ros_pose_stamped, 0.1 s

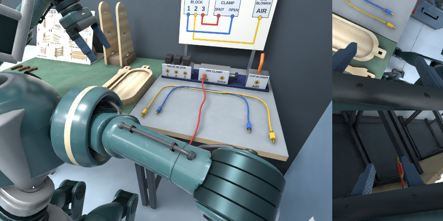R 153 -460 716, 61 63 -48, -60 77 24, 50. L 306 -109 1090, 5 -44 -90, -99 -12 0, 110. Base. Camera -222 -443 1288, 78 18 -60, 21 -98 -1
right_pose: {position: {x: 0.1535, y: -0.4599, z: 0.7164}, orientation: {x: -0.223, y: 0.831, z: 0.259, w: 0.438}}
right_gripper: {position: 0.0498}
left_pose: {position: {x: 0.3062, y: -0.1089, z: 1.0895}, orientation: {x: 0.730, y: -0.644, z: 0.170, w: 0.152}}
left_gripper: {position: 0.1100}
base: {forward: 0.0000, left: 0.0000, turn_left: 0.000}

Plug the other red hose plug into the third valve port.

right_pose: {position: {x: 0.1540, y: -0.4538, z: 0.7210}, orientation: {x: -0.223, y: 0.833, z: 0.255, w: 0.437}}
right_gripper: {position: 0.0313}
left_pose: {position: {x: 0.3061, y: -0.1089, z: 1.0895}, orientation: {x: 0.731, y: -0.644, z: 0.170, w: 0.152}}
base: {forward: 0.0001, left: 0.0000, turn_left: 0.000}
